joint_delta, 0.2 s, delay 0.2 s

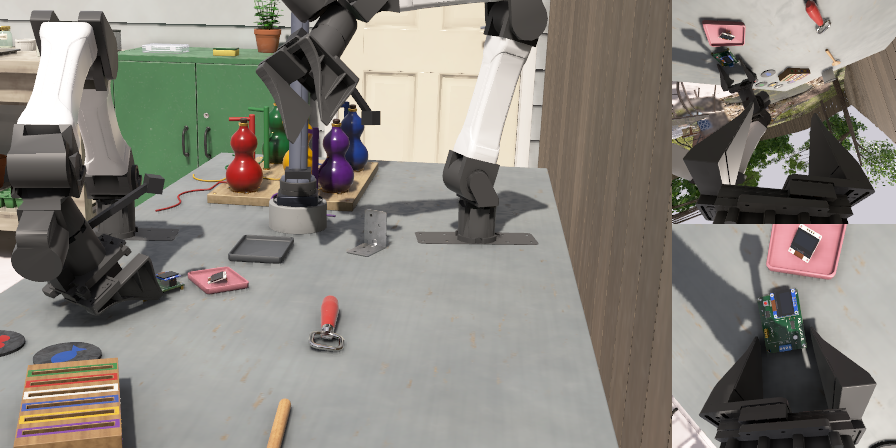R joints 2 39 88 75 70 39, 354 -203 14, -38 33 -86, 65 76 0, 66. L joints 72 -15 111 38 126 -3, 256 24 217, 74 -37 -56, 65 61 45, 75. Camera 1512 46 424, -96 1 -27, 1 100 2

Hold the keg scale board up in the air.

R499501501501496500473 L518519472520513498500
